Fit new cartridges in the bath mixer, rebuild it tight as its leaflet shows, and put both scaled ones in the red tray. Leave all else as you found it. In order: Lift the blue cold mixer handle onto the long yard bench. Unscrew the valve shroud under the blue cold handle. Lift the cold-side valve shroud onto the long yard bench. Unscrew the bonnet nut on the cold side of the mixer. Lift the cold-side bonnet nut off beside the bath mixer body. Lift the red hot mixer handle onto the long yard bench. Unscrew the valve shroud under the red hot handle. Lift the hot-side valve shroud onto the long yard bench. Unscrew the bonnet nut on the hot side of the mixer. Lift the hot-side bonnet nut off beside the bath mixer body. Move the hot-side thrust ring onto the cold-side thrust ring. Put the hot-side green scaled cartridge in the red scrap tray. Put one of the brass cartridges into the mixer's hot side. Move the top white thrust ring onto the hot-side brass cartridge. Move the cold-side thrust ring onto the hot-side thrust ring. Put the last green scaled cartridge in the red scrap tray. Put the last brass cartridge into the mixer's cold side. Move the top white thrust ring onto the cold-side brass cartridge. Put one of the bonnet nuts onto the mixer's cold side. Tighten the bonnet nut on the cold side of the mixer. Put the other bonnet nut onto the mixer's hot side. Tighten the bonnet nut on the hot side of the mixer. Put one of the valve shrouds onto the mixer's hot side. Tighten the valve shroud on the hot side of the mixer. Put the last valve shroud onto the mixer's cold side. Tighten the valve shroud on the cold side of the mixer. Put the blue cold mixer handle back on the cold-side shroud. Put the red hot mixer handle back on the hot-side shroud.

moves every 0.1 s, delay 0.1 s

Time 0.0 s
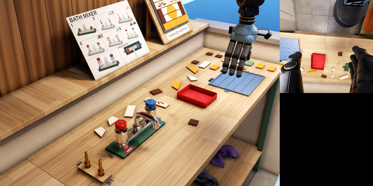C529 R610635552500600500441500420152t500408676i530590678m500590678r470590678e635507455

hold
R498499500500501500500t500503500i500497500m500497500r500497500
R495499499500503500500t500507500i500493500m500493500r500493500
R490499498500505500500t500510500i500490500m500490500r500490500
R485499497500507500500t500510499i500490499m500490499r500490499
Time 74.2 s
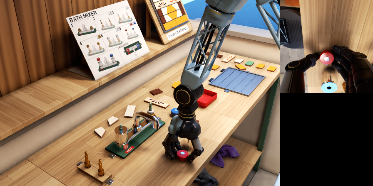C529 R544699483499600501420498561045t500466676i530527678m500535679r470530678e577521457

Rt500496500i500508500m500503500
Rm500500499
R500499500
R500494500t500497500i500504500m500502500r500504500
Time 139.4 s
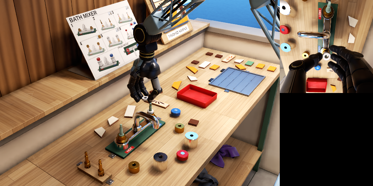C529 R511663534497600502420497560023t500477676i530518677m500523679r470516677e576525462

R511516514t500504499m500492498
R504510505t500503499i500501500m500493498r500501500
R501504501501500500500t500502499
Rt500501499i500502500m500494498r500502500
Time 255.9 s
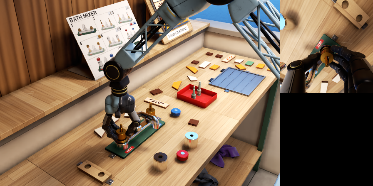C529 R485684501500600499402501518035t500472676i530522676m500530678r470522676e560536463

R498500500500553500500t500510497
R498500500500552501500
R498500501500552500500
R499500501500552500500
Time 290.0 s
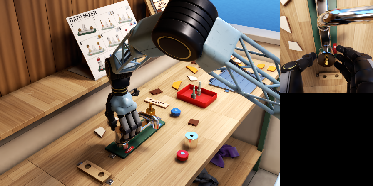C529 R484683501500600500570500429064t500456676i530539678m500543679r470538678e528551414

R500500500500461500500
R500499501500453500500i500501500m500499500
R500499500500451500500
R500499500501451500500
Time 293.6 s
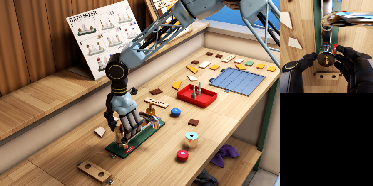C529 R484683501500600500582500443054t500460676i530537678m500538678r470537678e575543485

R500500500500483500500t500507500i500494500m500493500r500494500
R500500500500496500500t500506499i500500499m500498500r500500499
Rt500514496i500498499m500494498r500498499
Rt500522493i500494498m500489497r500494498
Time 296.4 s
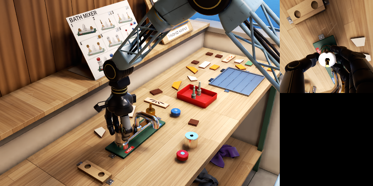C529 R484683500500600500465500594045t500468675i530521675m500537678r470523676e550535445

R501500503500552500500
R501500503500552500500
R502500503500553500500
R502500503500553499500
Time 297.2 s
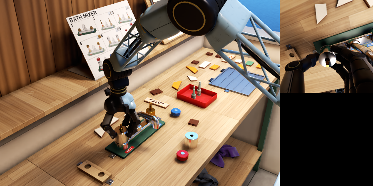C529 R483683501500600500590500543045t500468675i530521675m500536678r470522676e538541428

R503500501500551500500
R503500501500551500500
R503500502500551499500
R504500501500550499500
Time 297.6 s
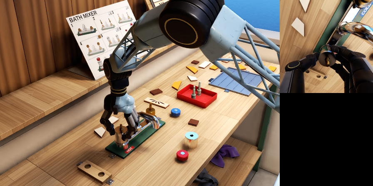C529 R483683501500600500597500474046t500467676i530520675m500537678r470521675e532546420

R503500500500547500500
R503500501500531500500
R503500500
hold
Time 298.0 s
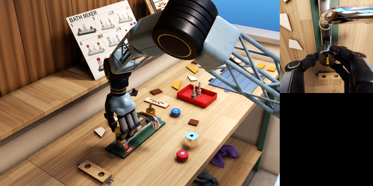C529 R483683501500600500572500430046t500467676i530522675m500536678r470521675e528550415

hold
R504500501500503500500t500511497i500499500m500490498
Rt500501500i500499500m500499500
Rt500499500i500501500m500501500r500501500
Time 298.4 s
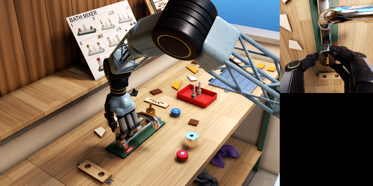C529 R483683501500600500571500430047t500466676i530522676m500536678r470521675e528550414

hold
Rt500501499i500502500m500501500r500502500
Rt500501499i500502500m500502500r500502500
Rt500497499i500506500m500505500r500506500
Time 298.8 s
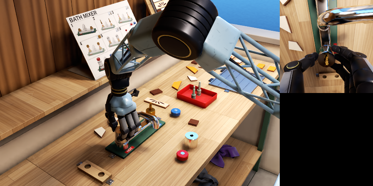C529 R484683501500600500570500429051t500463676i530524676m500537678r470522675e528550414

Rt500495500i500512502m500506500r500513502
Rt500495500i500512502m500504500r500513502
Rt500497500i500509502m500501500r500510502
Rt500499500i500505501m500499500r500506501
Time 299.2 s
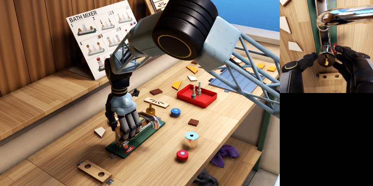C529 R484683501500600500570500428060t500459676i530535677m500542678r470534677e528550414

Rt500501500m500498500
Rt500501500m500497500
Ri500501500
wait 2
R500493500500493500500t500498500i500502500m500501500r500503500
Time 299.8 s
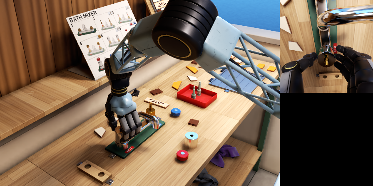C529 R484683501500600500570500428058t500459676i530539678m500540678r470538678e528550414

R500485500500486500500e507491500
R500477500500479500500i500502500e511485501
R501473500500475500500e514481503
R500471500500473500500
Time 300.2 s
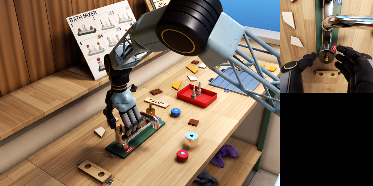C529 R484678501500600500581500442060t500457676i530540678m500540678r470541678e531547414

R503471500500472500500r500500501
R513471500500465500500
R526471501500459500500r500499500
R537479502500457500500
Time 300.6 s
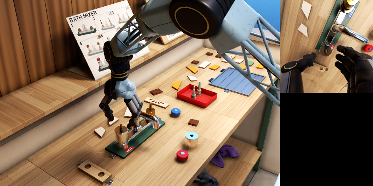C529 R488665501500600501599500490060t500457676i530541678m500541678r470541678e543533417

R543490502500457500500
R544498502500457499500
R545501502500457499500
R545503502500457499500
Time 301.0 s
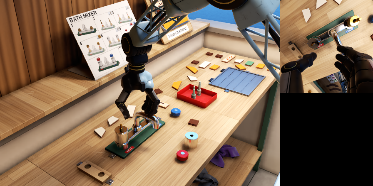C529 R503661502499600500590500543060t500457676i530541678m500541678r470540678e555524422

R544506502500458500500
R543508502500459500500
R542510501500459499500
R541511501500459499500
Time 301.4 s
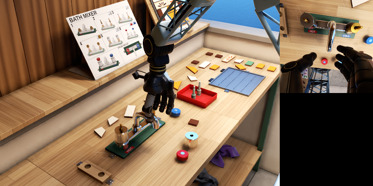C529 R521663502499600500549500587060t500457676i530541678m500541678r470540678e568516429

R541513502500459499500
R541515502500460500500
R538518502499460500500
R536520501500460499500
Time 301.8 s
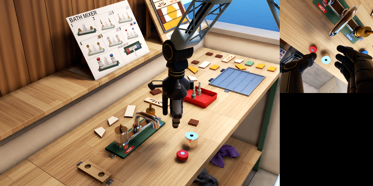C529 R538669503500600500491500600060t500457676i530541678m500541678r470540678e579512437

R533525502500460499500
R530529501500460500500
R522528501500466500500
R512523501500474500500
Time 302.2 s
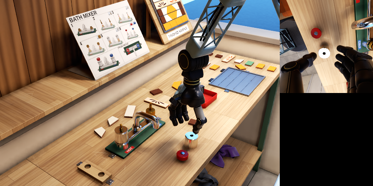C529 R554680503500600500433500574060t500457676i530541678m500541678r470540678e585514450

R504514499500485500500
hold
hold
hold
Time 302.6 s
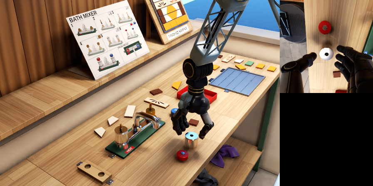C529 R555685503500600500420500560060t500457676i530541678m500541678r470540678e586515454

R500509501
R501517501t500501500i500498500m500498500r500499500
R500522501t500505500i500495500m500494500r500495500
R500520500t500508500i500492500m500491500r500492500
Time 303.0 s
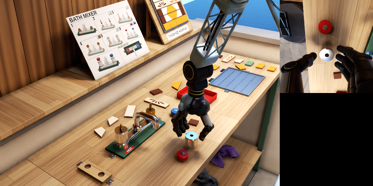C529 R556689503500600500420500561060t500457676i530540678m500540678r470540678e584517456

R500513500t500511500i500489500m500489500r500489500
Rt500504500i500499500m500499500r500499500
Rt500504499i500500499m500498499r500500499
Rt500512497i500497499m500493498r500498499
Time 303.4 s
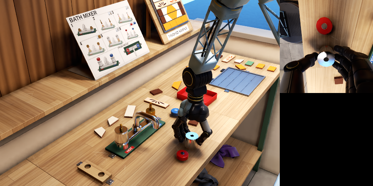C529 R556694503500600500420500561048t500463676i530531678m500534679r470531678e581520460

R500499500t500520494i500491498m500488497r500492498
R500490500m500487497
R500481500t500519494i500491498m500481495r500491498
R500476500m500476495r500493499
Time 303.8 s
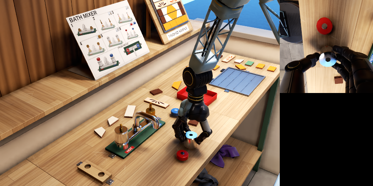C529 R556693503500600500420500561045t500469674i530526676m500538679r470527676e582520459

R500477499i500494499m500474494
R500485500t500517495m500473494
hold
hold
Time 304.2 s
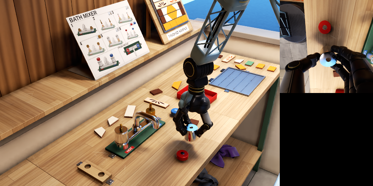C529 R556684503500600500420500561045t500470674i530522676m500538679r470522676e586515453

hold
R497491502500488500500
R493482506500474500500e510494495
R485475514500461500500
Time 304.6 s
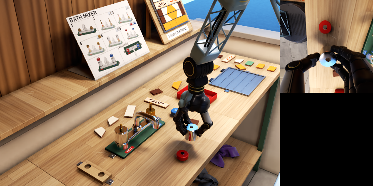C529 R555682504500600500414500551045t500469675i530522676m500537679r470521676e588514452

R478474519500452500500t500517496i500498500m500475494r500499500
R473476524500447500500
R472479525500447500500t500516495i500498499
R471482526500449500500t500515495m500477494
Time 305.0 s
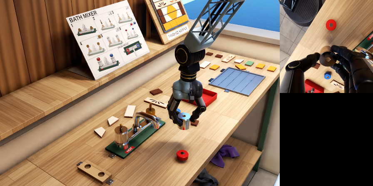C529 R547673511500600500400500494045t500469675i530522676m500538679r470522676e593513454

R471484526501450500500t500514496m500478495r500499500
R472486525501450500500i500499500m500477494r500501500
R472486525500450500500
R471488525500450500500t500513496
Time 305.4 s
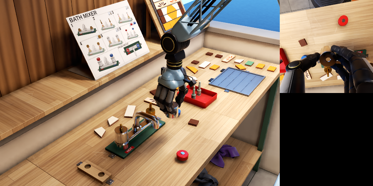C529 R535666522501600500430501428045t500469675i530522676m500538679r470522676e595517463

R471489527500450501500r500499500
R470490526500451501500
R471493526500451501500
R471498525500451500500
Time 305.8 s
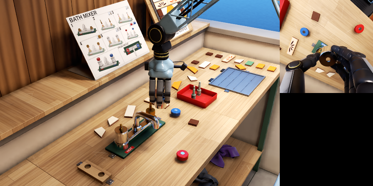C529 R523661533500600500496500400045t500469675i530522676m500538679r470522676e596523474

R478507519501453500500
R489520510501457501500
R498526502500464501500
R501523499500472501500e513519524
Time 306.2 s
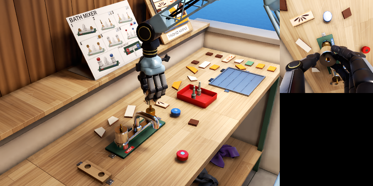C529 R514666541501600500565499424045t500469675i530522676m500538679r470522676e597535489

R500515499501482501500e515515521
R500506500501492501500
hold
hold
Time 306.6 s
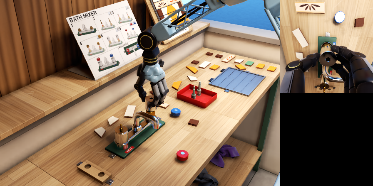C529 R515671541500600500580500440045t500469675i530522676m500538679r470522676e600539494

hold
R500502501498501498500
R498506501497500495500
R498514502497500496500e494518513
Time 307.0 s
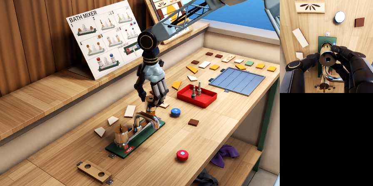C529 R514671541501600499580499440045t500469675i530522676m500538679r470522676e600540494

R499519501e502519516
R501519501e503516514
R500517500
R499513499
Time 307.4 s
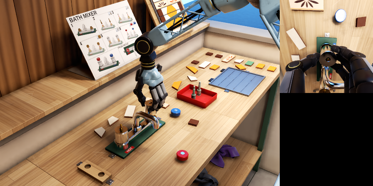C529 R514678541504600497580495440045t500469675i530522676m500538679r470522676e599547500

R500507499
R501502500
hold
R500500500
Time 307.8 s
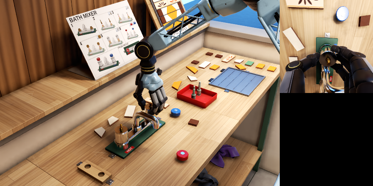C529 R514682541504600497580495440045t500469675i530522676m500538679r470522676e598549501

hold
R500499500500503500500t500511497i500500499m500482496r500501500
R501499500501520500500t500509498i500501500m500483496
R501499500501538501500t500508498i500502500m500484496r500502500
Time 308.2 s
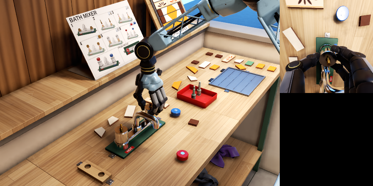C529 R514682541504600497579495439045t500469675i530522676m500538679r470522676e598549501

R502499499502547501500t500507498
R502500498502549501500t500507498
R501499498502550501500t500506499m500482496r500501501
R501499498501550500500t500509498
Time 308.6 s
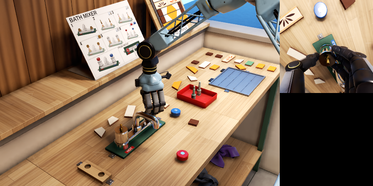C529 R515682541501600498529498404046t500467676i530524676m500537679r470524676e594544495

R501499498501549500500t500512497i500499500m500483496r500499500
R501500499501549500500
R500500499501550500500
R500500499500551499500t500512497
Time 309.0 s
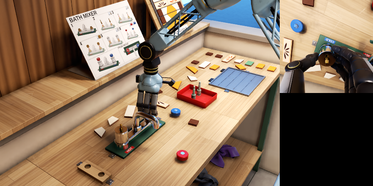C529 R515682541499600500459499409046t500466676i530524676m500535679r470524677e588539488

R500500499500551499500
R499500499500551500500
R499499499500552500500
R499500499500552500500t500511497i500501500m500485496r500501500
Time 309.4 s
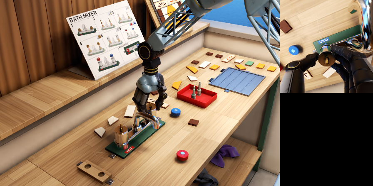C529 R515682540500600500408500461045t500466676i530523676m500535679r470523676e580537481

R499500500500551500500
R499500500500551500500
R499500500500551500500t500512497r500499500
R499500500500551500500t500513497i500499500m500484496
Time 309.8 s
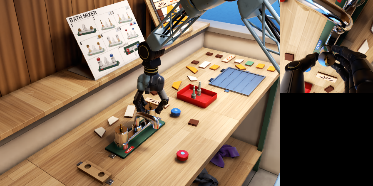C529 R515682540500600500406500534046t500466676i530524676m500535678r470524677e572536475

R499500500500551500500t500514497
R499500501500551500500
R499500501500551500500
R499500501500551500500
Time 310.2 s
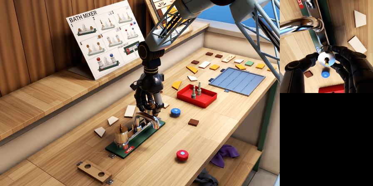C529 R515682540500600500454500589046t500466676i530523676m500535678r470523676e565536469

R500500501500552500500
R500500501500552500500t500512497m500485497r500501500
R500500501500551500500
R500500501500551499500t500511497i500501500
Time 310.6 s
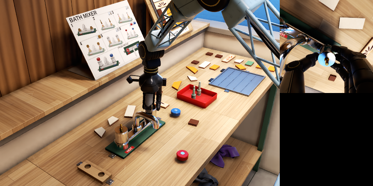C529 R515682540499600500527501596046t500466676i530523676m500535678r470523676e557538462

R500501501500551499500
R501501501500550500500
R501500501500549500500t500512497
R501501501500549500500
